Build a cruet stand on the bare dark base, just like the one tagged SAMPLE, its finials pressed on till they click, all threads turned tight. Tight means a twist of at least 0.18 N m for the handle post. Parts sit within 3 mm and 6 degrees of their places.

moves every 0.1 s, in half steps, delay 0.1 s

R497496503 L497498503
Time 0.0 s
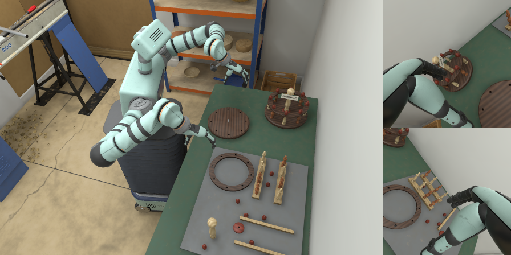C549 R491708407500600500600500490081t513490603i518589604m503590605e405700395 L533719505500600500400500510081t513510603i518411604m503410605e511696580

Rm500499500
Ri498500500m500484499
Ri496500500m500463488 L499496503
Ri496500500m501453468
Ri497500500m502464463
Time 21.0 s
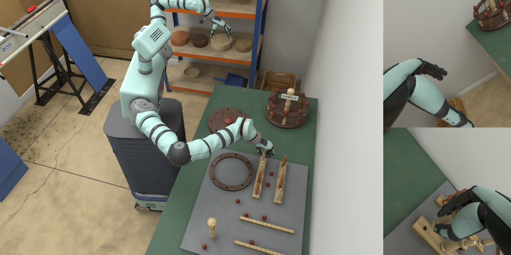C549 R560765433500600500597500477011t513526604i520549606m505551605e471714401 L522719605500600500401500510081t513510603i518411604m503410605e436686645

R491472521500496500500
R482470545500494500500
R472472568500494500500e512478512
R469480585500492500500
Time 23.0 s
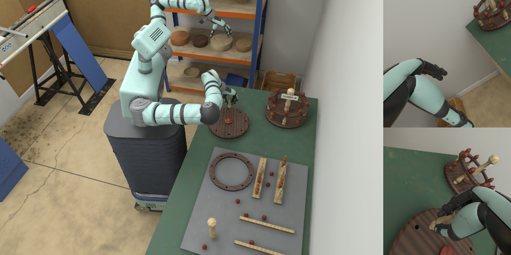C549 R528767520500600499600500503011t512527604i520549605m505551605e501709447 L522719606500600500401500510081t513510603i518411604m503410605e436686646

Rm500497499
hold
Rt501509498i499496499m500496499
Ri499495499m500495498
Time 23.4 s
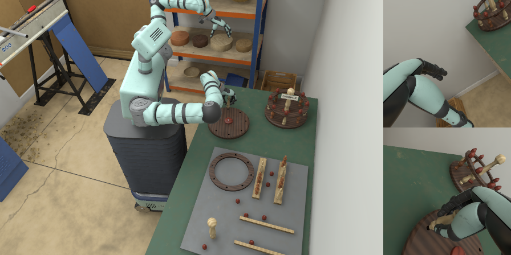C549 R527769522500600500600500503011t512526604i521549605m505552606e501709447 L522719606500600500401500510081t513510603i518411604m503410605e436686646

R499502498
R499506498t501508498
R499508498t501506498i499497498m500496498
R497508499t501504499i499498499m500497499
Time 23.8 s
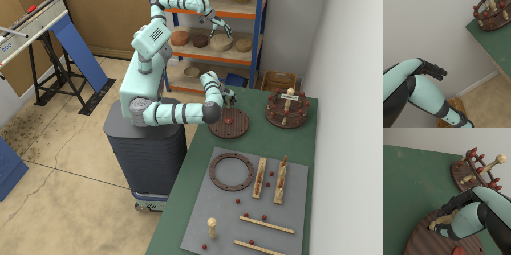C549 R527769522500600500600500503011t512527604i521548606m505551605e502710447 L522719606500600500401500510081t513510603i518411604m503410605e436686646

R497508499m500498499
R497510497t501506499m500497499
R497510497t500507498i499497499
R495508498
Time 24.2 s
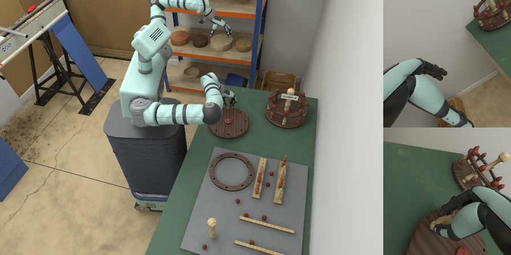C549 R527772522500600500600500503012t513526605i520549606m505551605e502712448 L522719606500600500401500510081t513510603i518411604m503410605e436686646

R497504497
Rt501506499
Rt501508498i499496499m500496498
Rt501510497i499495499m500495498
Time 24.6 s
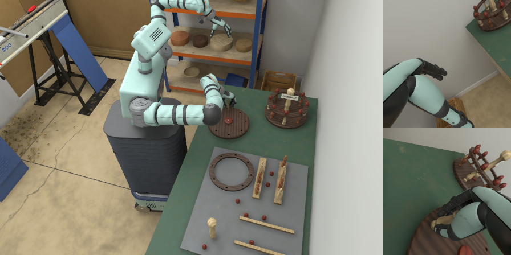C549 R527773522500600500600500503012t513526604i520549605m505551605e502713447 L522719606500600500401500510081t513510603i518411604m503410605e436686646

Rt501508498i499496499m500496499
Rt500503500i500499500m500499500
Rt500499500i500501500m500501500
Rt500499500i500502500m500502500
Rt500498500i500502500m500502500
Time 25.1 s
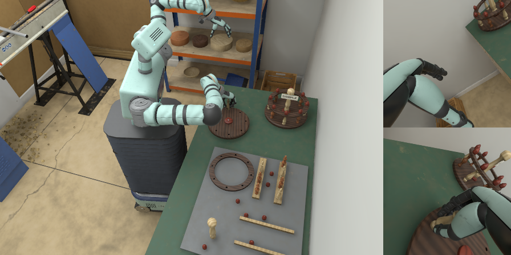C549 R527774522500600500600500503014t513525605i520550606m505552605e502713447 L522719606500600500401500510081t513510603i518411604m503410605e436686646

R497498499t500498500i500503500m500503500
Rt500494500i500508500m500506500
Rm500505500
Rt500497500
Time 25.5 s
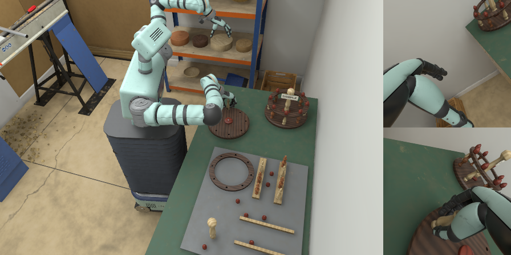C549 R527774522500600500600500503025t512520605i520556606m505558605e502713448 L522719606500600500401500510081t513510603i518411604m503410605e436686646

hold
Rt500501500
hold
R497494499
R497476499
R497452499
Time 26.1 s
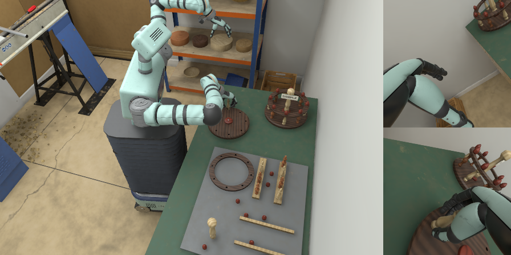C549 R527773522500600500600500503026t513520605i520558606m505559605e502711448 L522719606500600500401500510081t513510603i518411604m503410605e436686646

R497434499
R500424494
R509420479500506500500
R519424462500512500500
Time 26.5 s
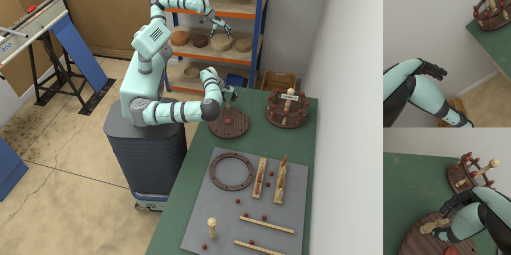C549 R527759521500600500600500502026t513520605i520559606m505559605e499701445 L522719606500600500401500510081t513510603i518411604m503410605e436686646

R527442445500514500500
R533462434500514500500
R530478442500512500500
R522488454500510500500
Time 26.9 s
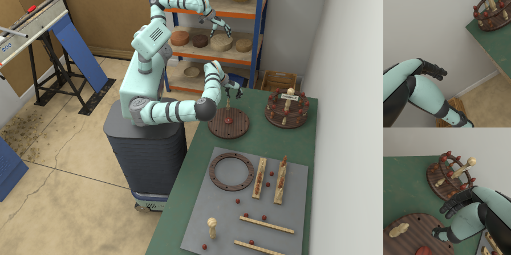C549 R534748509500600500600500492026t513520605i520559606m505559605e495697436 L522719606500600500401500510081t513510603i518411604m503410605e436686646

R522490454498510501500
R527488445498510501500
R537488428499514498500
R545488411499518498500
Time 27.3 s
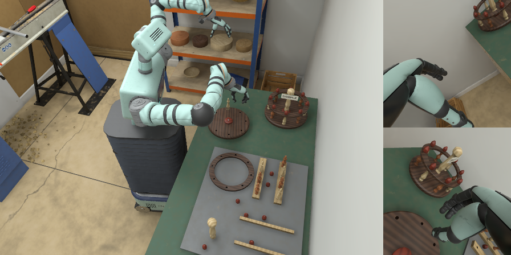C549 R540746498499600500599501484026t513520605i520559606m505559605e492697429 L522719606500600500401500510081t513510603i518411604m503410605e436686646

R548490404500518500500
R548492404500518500500
R549494405499520498500
R549496405499520498500
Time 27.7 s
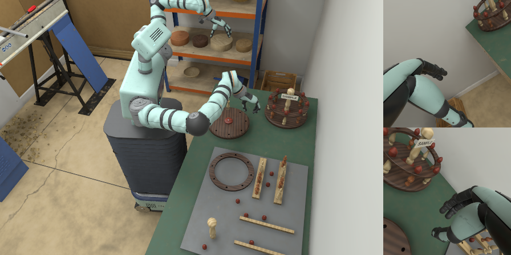C549 R552745478499600500596501471026t513520605i520559606m505559605e487700421 L522719605500600500401500510081t513510603i518411604m503410605e436686646

R549496405499518498500
R547500406499518498500
R545502411499518498500
R540502425499516498500
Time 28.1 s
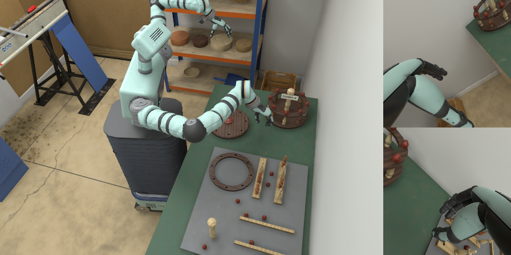C549 R563745457499600500590501457026t513520605i520559606m505559605e485703417 L522719606500600500401500510081t513510603i518411604m503410605e436686646

R530500442499512498500
R524500453499508498500
R525502452499510498500
R530506442497512499500
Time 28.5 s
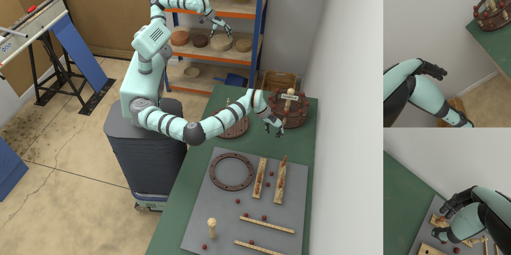C549 R571746445500600501586500450026t513520605i520559606m505559605e486705417 L522719606500600500401500510081t513510603i518411604m503410605e436686645

R537516428498512501500
R541524422500512500500
R531534439499508498500
R517538463
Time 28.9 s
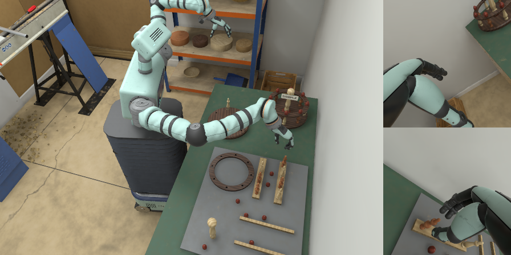C549 R579750429499600500582501442026t513520605i520559606m505559605e489710419 L522719606500600500401500510081t513510603i518411604m503410605e436686645

R506522482
R500504496
hold
hold
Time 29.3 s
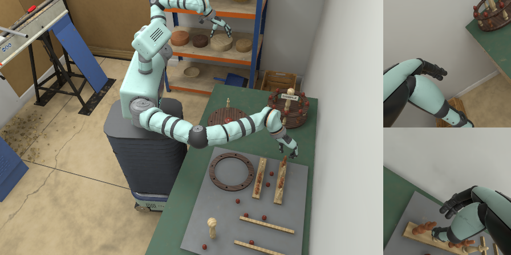C549 R581755426500600500581500442026t513520605i520559606m505559605e489712419 L522719605500600500401500510081t513510603i518411604m503410605e435686645

hold
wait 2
R496496502
hold
hold
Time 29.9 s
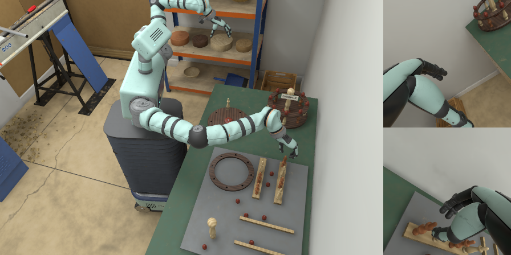C549 R581755426500600500581500442026t513520605i520559606m505559605e489712419 L522719605500600500401500510081t513510603i518411604m503410605e436686645

hold
R499516498
R498534496
R497550497
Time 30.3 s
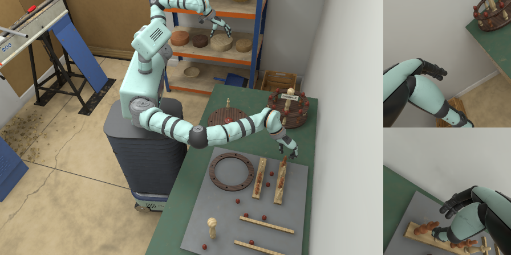C549 R581759426500600500581500442026t513520605i520559606m505559605e489714419 L522719606500600500401500510081t513510603i518411604m503410605e436686646

R497556499
R497552499
R496542500
R496522500
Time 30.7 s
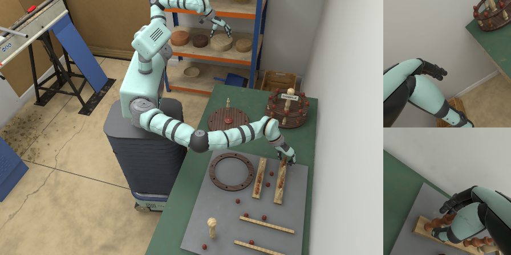C549 R581770426500600500581500442026t513520605i520559606m505559605e490720419 L522719605500600500401500510081t513510603i518411604m503410605e436686645

hold
hold
Rt500504500i500495500m500497500
Rt500506500i500493500m500495500
Rt500506500m500495500
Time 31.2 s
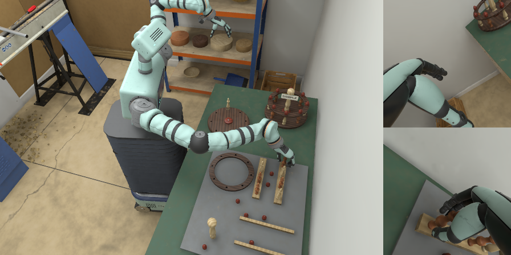C549 R581771426500600500581500442023t513522605i520556606m505557605e490720419 L522719606500600500401500510081t513510603i518411604m503410605e435686645

Rt500503500i500497500
Rt500506499i499496499m500497499
Rt501510497i499493498m500496498
Rt501508497i499495498
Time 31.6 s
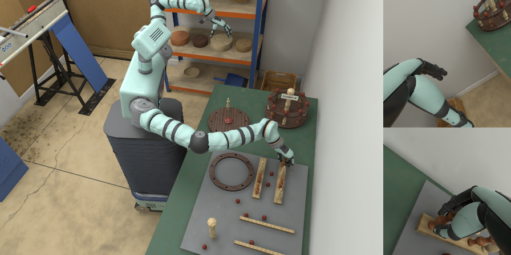C549 R581771426500600500581500442014t512526605i520552606m505553605e490720419 L522719605500600500401500510081t513510603i518411604m503410605e436686645

R497492499t501508498i499494498
R497486499t501508498m500497499
R497482499t501510497i499493498m500496499
R498478501
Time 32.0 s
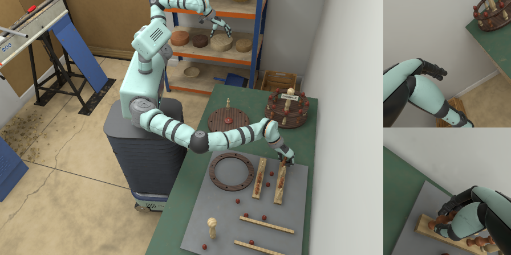C549 R581770426500600500581500442012t512527604i520551605m505552605e489719419 L522719605500600500401500510081t513510603i518411604m503410605e435686645

R498474501
R497472499
R497480499t501509498
Ri499494499
